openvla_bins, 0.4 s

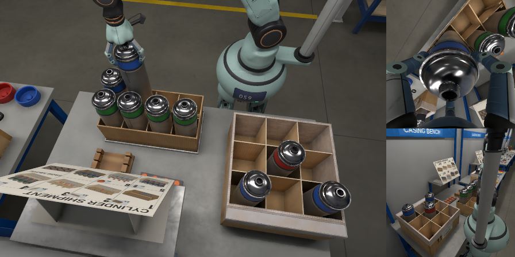R -242 -270 883, 2 48 88, 11 87 -48, 90, tips 0 -55 147, 46 25 147, -45 24 147. Base. Camera 1083, 0 -47 -88

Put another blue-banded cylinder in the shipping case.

132 132 134 129 126 129 135 128 128 128 128 128 128 128 128 128 128 128 128
